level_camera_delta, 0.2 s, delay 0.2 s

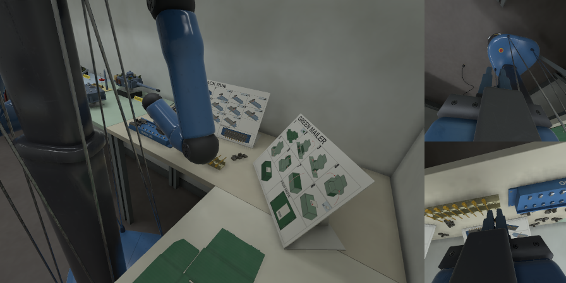R -128 462 831, 30 85 43, -82 0 57, 8. L -530 459 753, 0 100 0, 100 0 -8, 17. Base. Camera 547, 5 49 87, 100 -9 0

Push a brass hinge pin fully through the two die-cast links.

R500498500500500500492 L500500500500500500500 B498500500
